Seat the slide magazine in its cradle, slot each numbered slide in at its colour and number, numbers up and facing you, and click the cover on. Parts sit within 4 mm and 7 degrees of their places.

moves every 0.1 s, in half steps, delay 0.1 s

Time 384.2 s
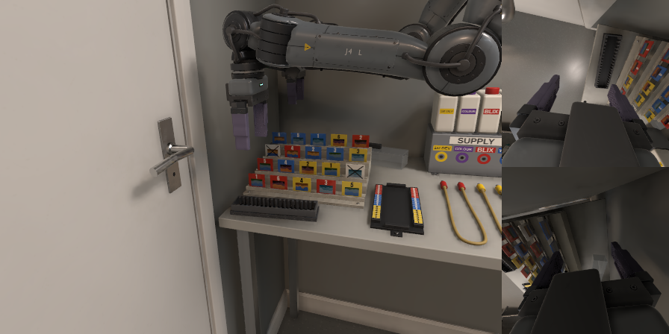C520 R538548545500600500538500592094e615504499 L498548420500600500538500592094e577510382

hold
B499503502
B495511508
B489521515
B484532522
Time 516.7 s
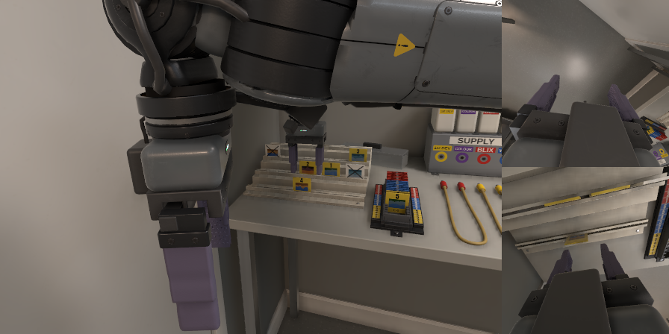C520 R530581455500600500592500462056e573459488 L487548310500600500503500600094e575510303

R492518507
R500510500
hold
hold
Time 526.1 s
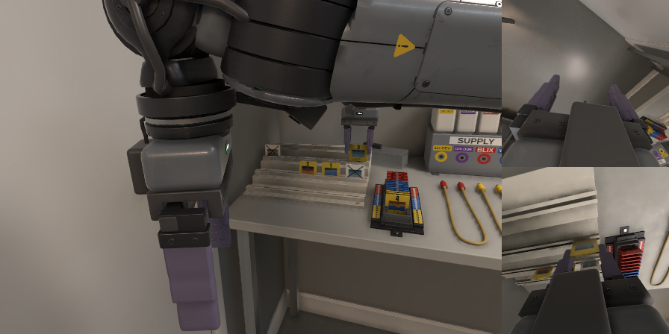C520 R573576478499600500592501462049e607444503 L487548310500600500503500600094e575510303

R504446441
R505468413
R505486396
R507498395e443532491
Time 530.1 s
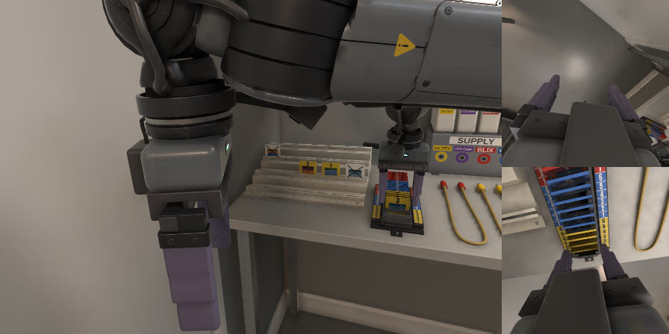C520 R577586417500600500592500462056e575474482 L487548310500600500503500600094e575510303

R474428535
R458444560
R443470578
R439496584
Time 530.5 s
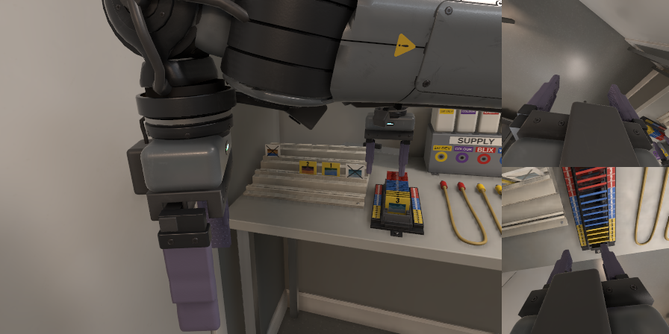C520 R570571427499600500593501462056e579463490 L487548310500600500503500600094e575510303

R436506587
R436506587e517468517
R436508587e510476511
R436508587e506484506
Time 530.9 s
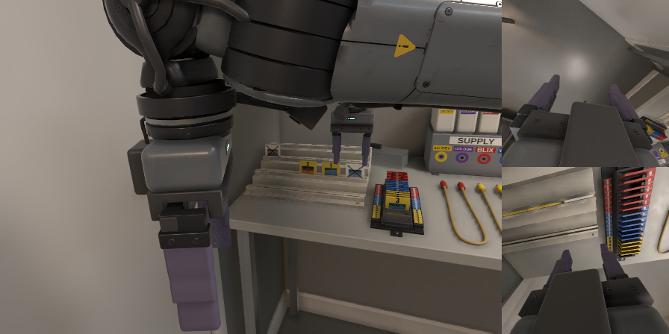C520 R555573446500600500593500462056e585455495 L487548310500600500503500600094e575510303

R436508589e501488504
R438508586500500500500
R441508579
R449510570
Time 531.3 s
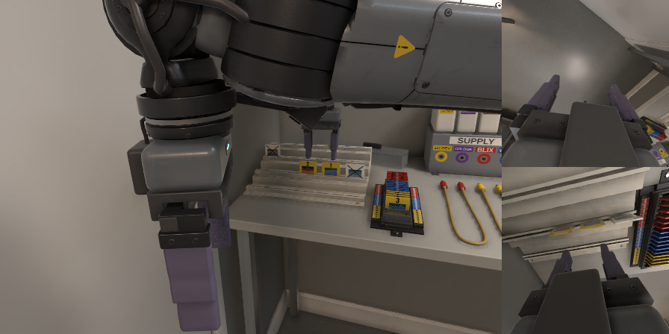C520 R542574465500600500593500462056e585452496 L487548310500600500503500600094e575510303

R467518544
R484522521
R495516504
hold
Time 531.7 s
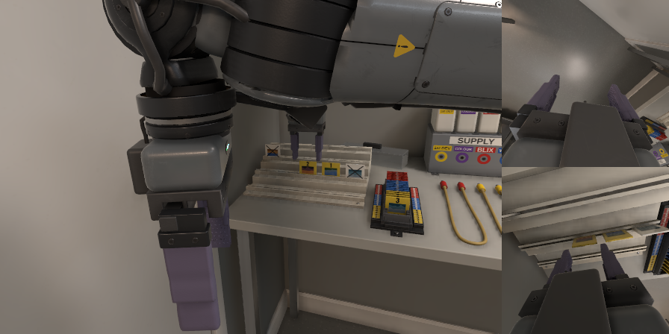C520 R535578474500600500593500462056e582454495 L487548310500600500503500600094e575510303

hold
hold
hold
R502514499
R502528499
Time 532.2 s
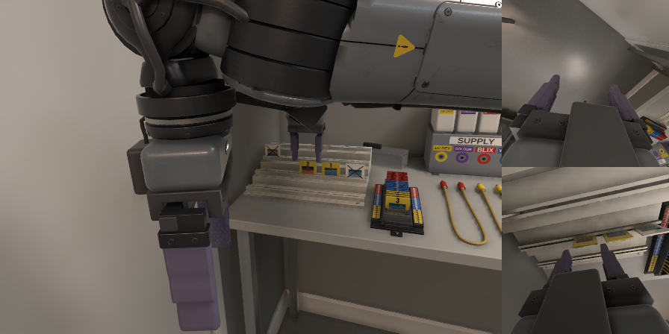C520 R535579474500600500593500462056e582454494 L487548310500600500503500600094e575510303

R500532500
R498528501
R500518500
hold
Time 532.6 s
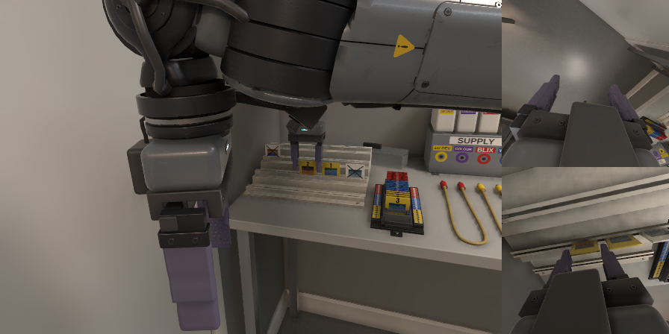C520 R535585474500600500593500462056e579458492 L487548310500600500503500600094e575510303

hold
R500500500500500500491
hold
hold
hold
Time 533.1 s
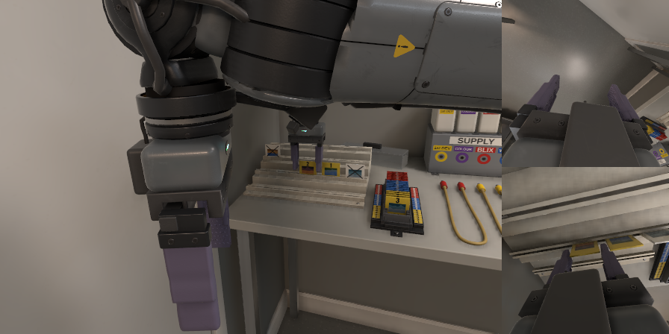C520 R535586474500600500593500462056e579458492 L487548310500600500503500600094e575510303

R500498500
R500488500
R502474499
R504452494
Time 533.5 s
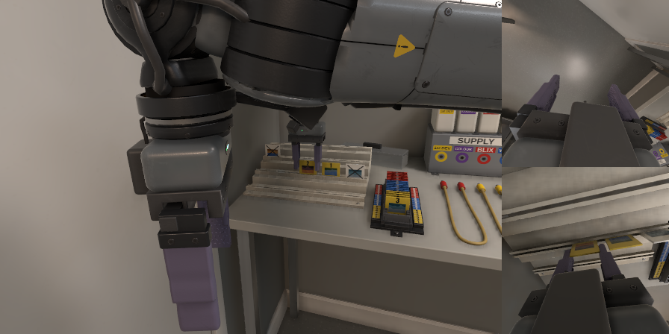C520 R535585474500600500593500462049e580458492 L487548310500600500503500600094e575510303

R509436484
R525440463
R542454440
R551478424
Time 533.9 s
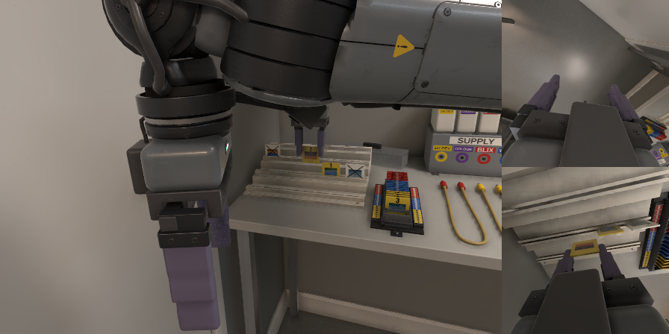C520 R538572470500600500593500462049e585451496 L487548310500600500503500600094e575510303

R554496421
R557506416e489512493
R557506416e481514490
R557506418
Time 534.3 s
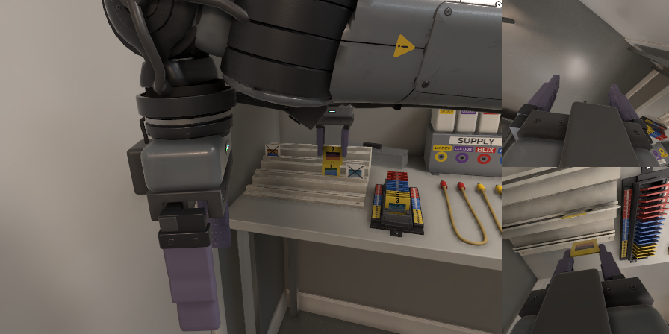C520 R550570452500600500593500462049e586452497 L487548310500600500503500600094e575510303

R557506418
R557506418
R556506418
R556510418
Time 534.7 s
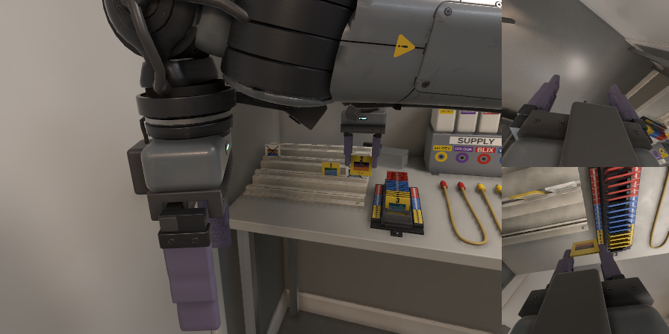C520 R563571434500600500593500462049e581458493 L487548310500600500503500600094e575510303

R552518422
R542538440
R528552460
R514546480e489528476
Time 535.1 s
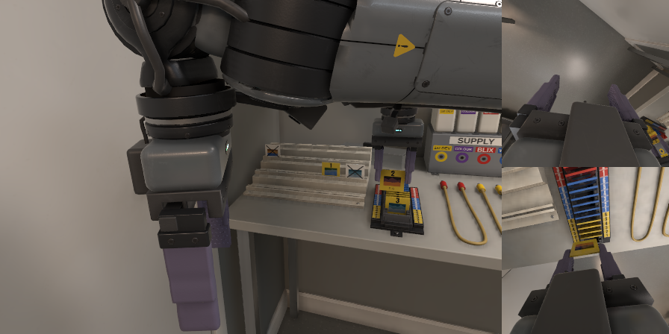C520 R574576417500600500593500462049e574469485 L487548310500600500503500600094e575510303

R504530494
R498516501
hold
hold
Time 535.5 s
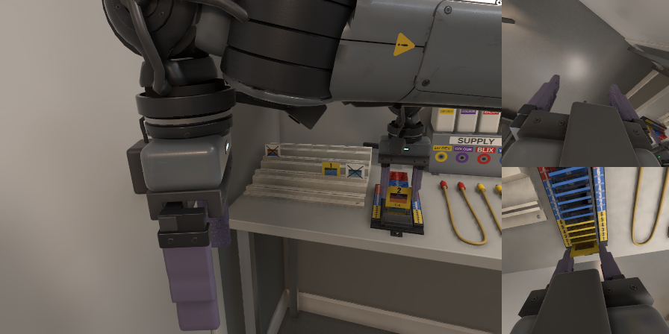C520 R576583415500600500593500462049e573473481 L487548310500600500503500600094e575510303

hold
R500502500
R500504500
R500512500
R500520500
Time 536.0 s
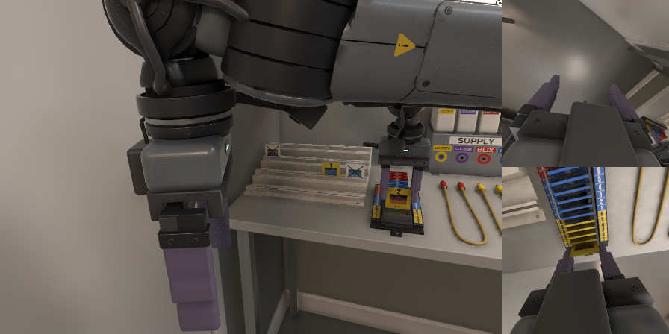C520 R576584415500600500593500462049e573474481 L487548310500600500503500600094e575510303

R499524498
R500524500
R500518500
R500512500
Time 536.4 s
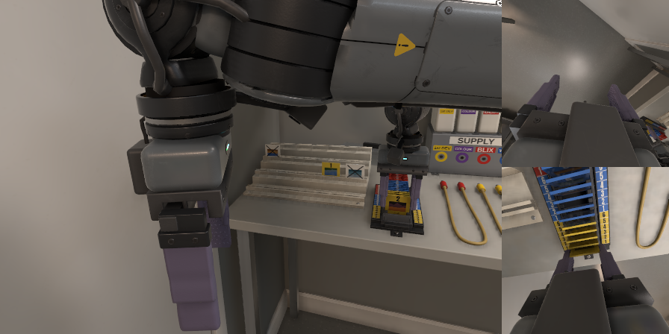C520 R575589415500600500593500462049e573476479 L487548310500600500503500600094e575510303

R500506500
hold
hold
hold
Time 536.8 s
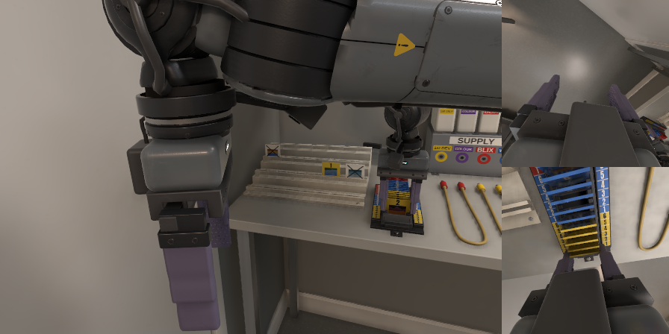C520 R576591415500600500593500462049e573477479 L487548310500600500503500600094e575510303

hold
hold
R500500500500500500507
hold
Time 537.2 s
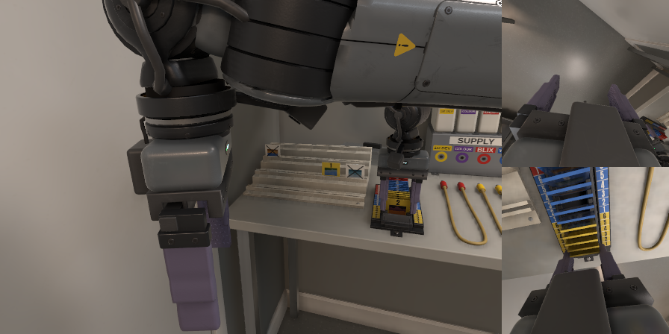C520 R576591415500600500593500462049e573477479 L487548310500600500503500600094e575510303

hold
hold
hold
R500490500
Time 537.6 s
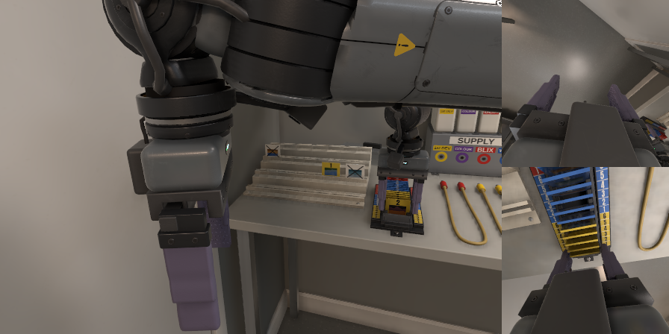C520 R576591415500600500593500462056e573477479 L487548310500600500503500600094e575510303

R500476500
R497452503
R496428508
R486424531
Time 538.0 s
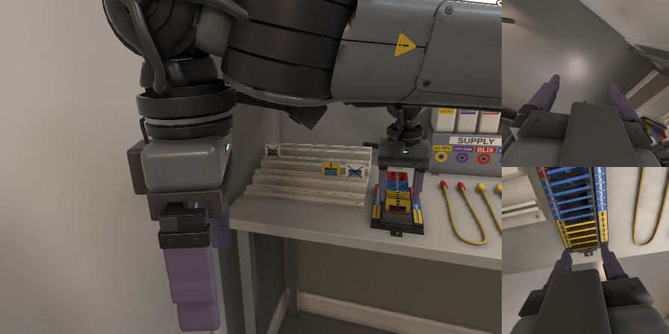C520 R575582415500600500593500462056e573474481 L487548310500600500503500600094e575510303

R471438561
R460464584
R457492594
R456508597
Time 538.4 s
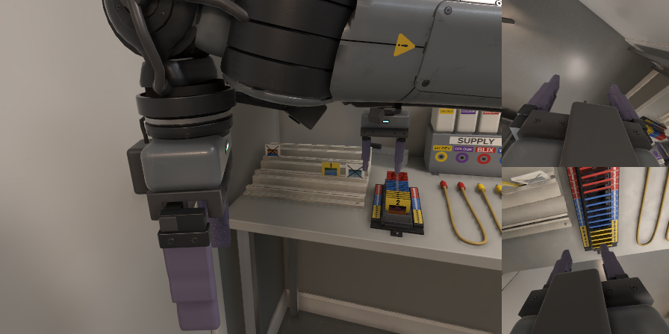C520 R569571429500600500593500462056e580461491 L487548310500600500503500600094e575510303

R452510598
R452508598
R452508598
R457510592
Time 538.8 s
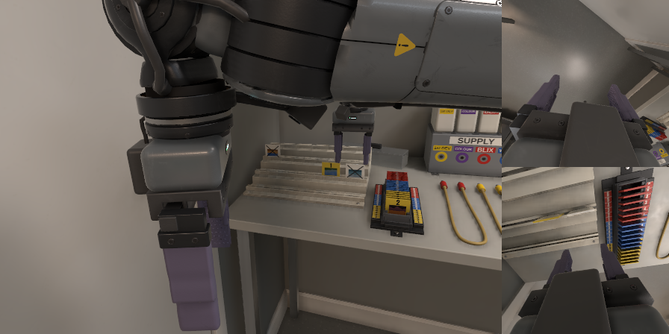C520 R558573451500600500593500462056e589453497 L487548310500600500503500600094e575510303

R460512583
R470518560e494494500
R486522531
R495518510
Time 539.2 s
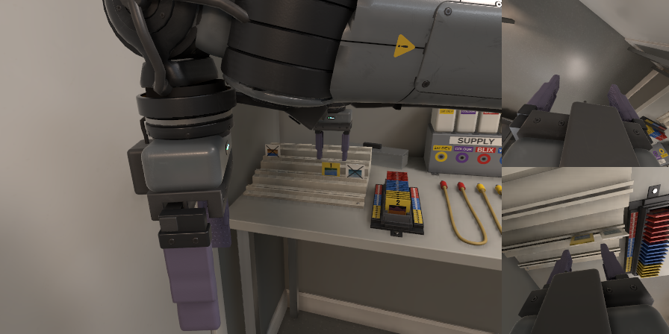C520 R551577467500600500593500462056e590451498 L487548310500600500503500600094e575510303

hold
hold
hold
hold
R499514498
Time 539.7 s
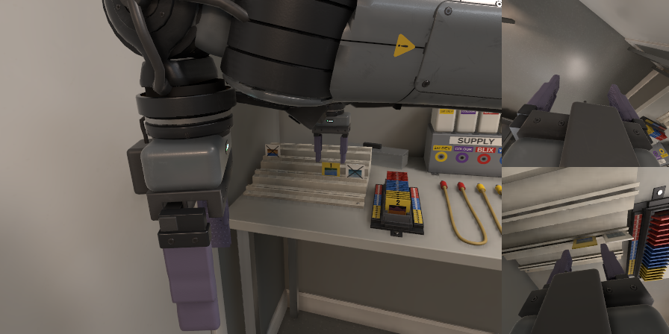C520 R551578468500600500593500462056e589452498 L487548310500600500503500600094e575510303

R499528498
R499532498
R500528500
R500516500
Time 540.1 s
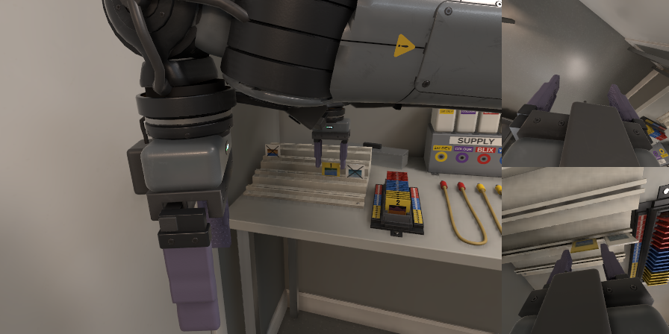C520 R551583467500600500593500462056e587455496 L487548310500600500503500600094e575510303

R500504500
hold
R500500500500500500490
hold
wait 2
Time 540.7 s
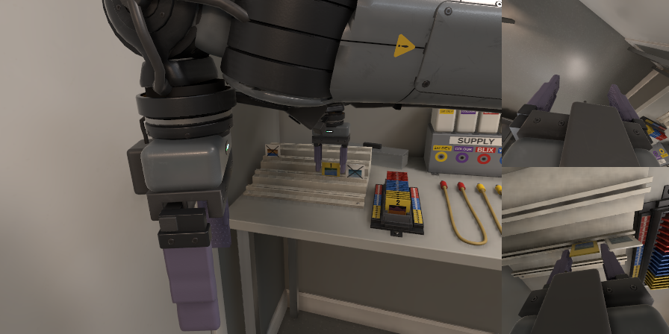C520 R551585467500600500593500462056e586456496 L487548310500600500503500600094e575510303

hold
hold
R500498500
R500488500
R500474500
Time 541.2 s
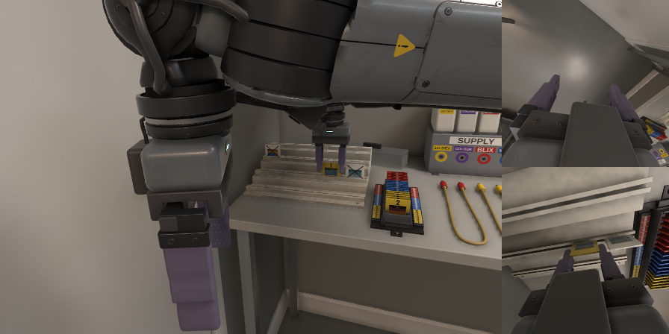C520 R551585467500600500593500462049e586456496 L487548310500600500503500600094e575510303

R502452495
R508436482
R521438458
R531454432
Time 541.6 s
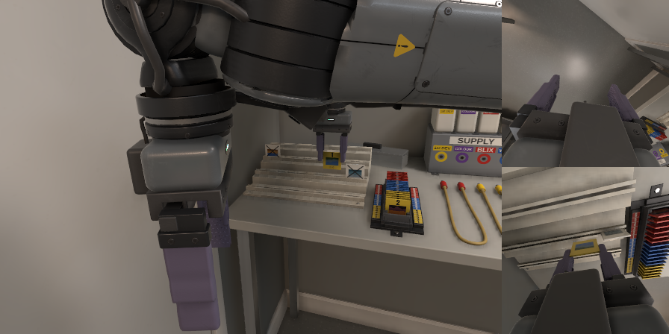C520 R551575466500600500593500462049e591451498 L487548310500600500503500600094e575510303

R535476415
R539496407
R541504407
R541504407e456530478
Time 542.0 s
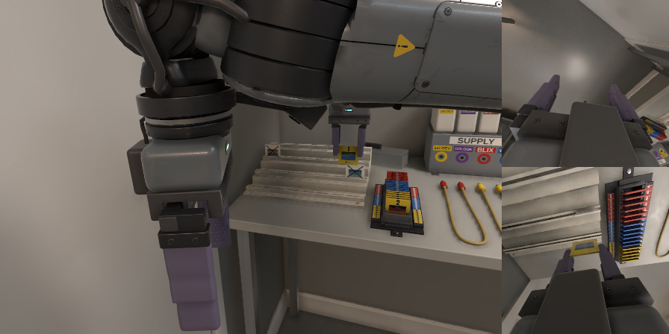C520 R559569448500600500593500462049e589452498 L487548310500600500503500600094e575510303

R541502407e449534470
R541504407
R541514409
R537524414
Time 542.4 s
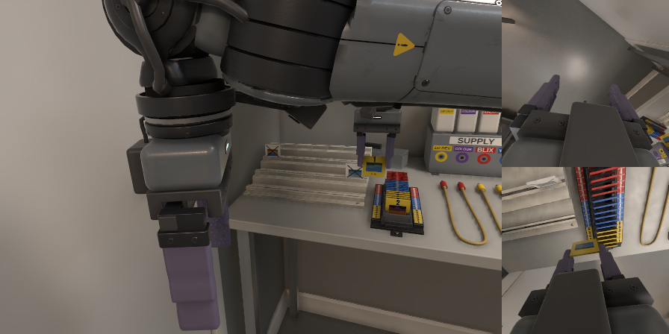C520 R568570427500600500593500462049e579460491 L487548310500600500503500600094e575510303

R527544435
R517558460
R508550482
R501532496
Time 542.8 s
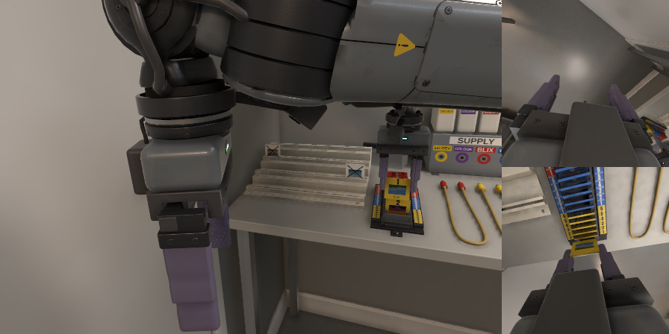C520 R574579413500600500593500462049e571472480 L487548310500600500503500600094e575510303

R498514501
hold
hold
hold
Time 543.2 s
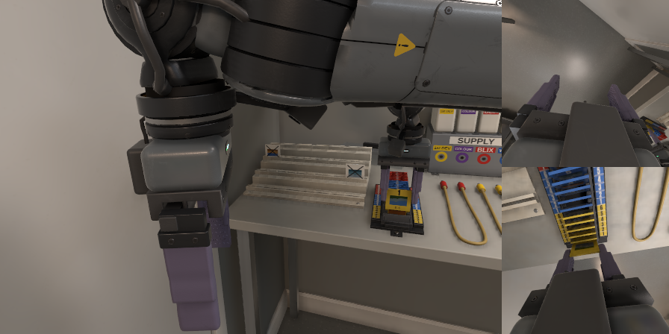C520 R575583412500600500593500462049e571475479 L487548310500600500503500600094e575510303

R500504500
R500508500
R500512500
R500518500
R500524500
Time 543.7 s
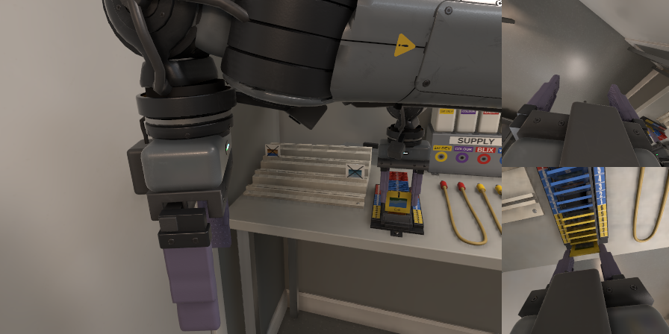C520 R574585412500600500593500462049e571475479 L487548310500600500503500600094e575510303

R500524500
R500518500
R500512500
R500506500
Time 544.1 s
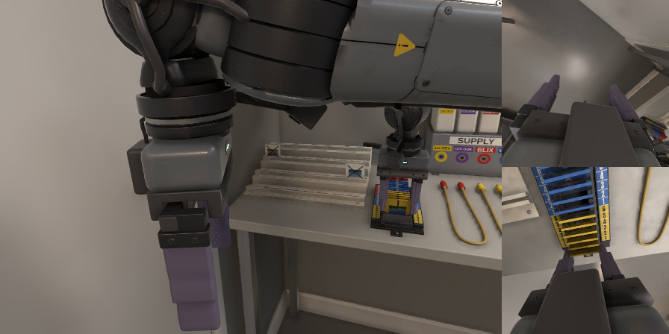C520 R575590412500600500593500462049e571477477 L487548310500600500503500600094e575510303

hold
hold
R500502500500500500507
hold
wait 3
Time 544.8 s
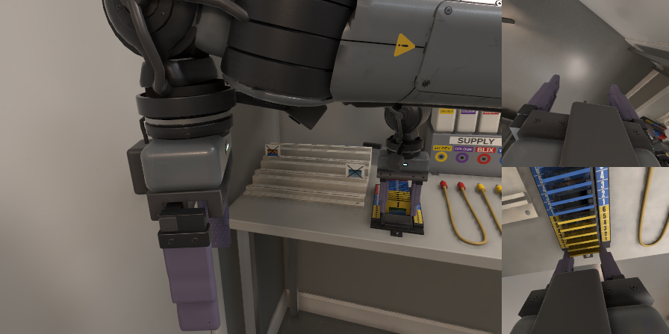C520 R575590412500600500593500462051e572478477 L487548310500600500503500600094e575510303

hold
R500492500
R500480500
R499462504
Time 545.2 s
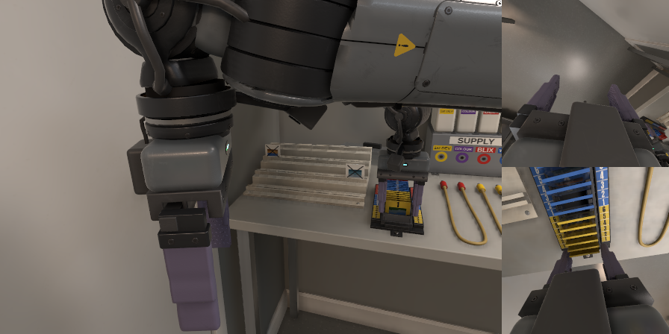C520 R575590412500600500593500462056e572478477 L487548310500600500503500600094e575510303

R503440514e501464525
R508438527500508500500
R508456540500522500500
R512478551500530500500
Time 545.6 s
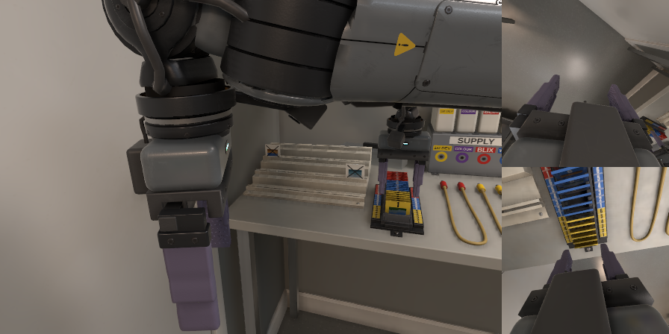C520 R575579415500600500592500460056e573471483 L487548310500600500503500600094e575510303

R515492560500534500500
R516498567499534498500
R514500569500534500500
R515500571500536500500
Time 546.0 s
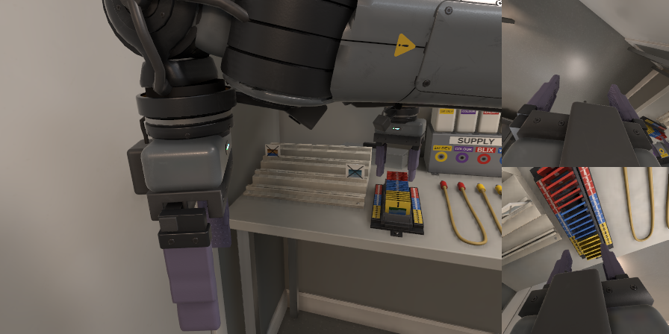C520 R578576428500600500579500438056e584463492 L487548310500600500503500600094e575510303

R517500570500534500500
R515500571500534500500
R514502569500534500500
R516502569500534500500
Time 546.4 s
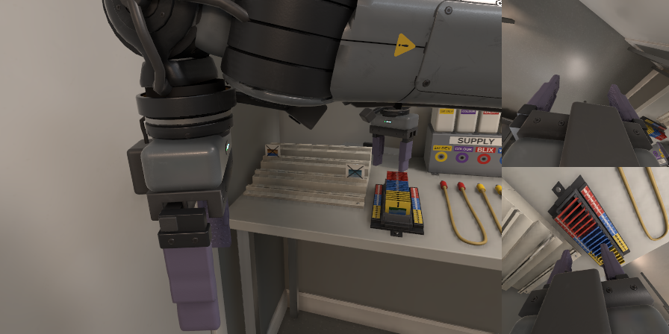C520 R582576444500600500560500420056e597454499 L487548310500600500503500600094e575510303

R516500569500536500500
R515500571500536500500
R515500571500534500500
R514500569500534500500
